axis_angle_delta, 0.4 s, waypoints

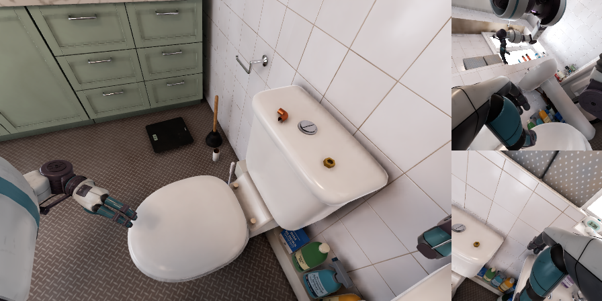R 599 54 578, 0 0 -100, 100 0 0, 119, tips 21 -14 152, 30 130 154, 6 130 155. L 172 398 85, 55 -52 -66, -46 47 -75, 46, tips 21 -25 153, 30 -91 155, 6 -91 155. Camera 325 83 749, 30 55 -78, 92 -38 8

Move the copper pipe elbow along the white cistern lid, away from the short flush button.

right position: 0.0 0.0 0.0
left position: 10.1 0.4 11.2; rotation: 0.80 0.45 -0.40 24.2; gripper: 4.6; thumb: 0.0 -0.1 0.1; index: 0.0 0.0 0.0; middle: 0.0 0.0 0.0
